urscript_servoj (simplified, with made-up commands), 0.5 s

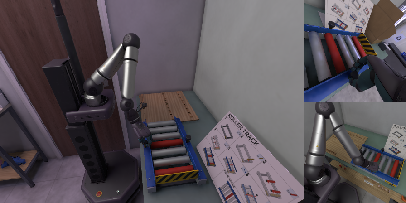R joints -7 48 -56 134 136 31 -106, 342 -266 108, -1 0 -100, 60 -80 0, 23, tips 17 28 124, 24 63 124, 6 67 125, -10 43 56, -22 42 51. Torso joints 734. Base. Camera 324 -833 745, 10 83 -55, 99 -13 -3
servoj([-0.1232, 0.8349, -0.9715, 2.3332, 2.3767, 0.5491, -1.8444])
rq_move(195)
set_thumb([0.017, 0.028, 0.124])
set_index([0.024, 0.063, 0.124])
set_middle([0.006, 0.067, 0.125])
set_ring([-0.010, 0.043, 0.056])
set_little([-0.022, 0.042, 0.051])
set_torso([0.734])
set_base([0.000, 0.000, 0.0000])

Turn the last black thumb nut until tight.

servoj([0.0116, 0.7173, -0.5368, 2.0427, 2.6083, -0.6191, -0.9895])
rq_move(235)
set_thumb([0.016, 0.058, 0.112])
set_index([0.022, 0.051, 0.120])
set_middle([0.006, 0.051, 0.118])
set_ring([-0.010, 0.044, 0.055])
set_base([0.000, 0.000, -0.0008])
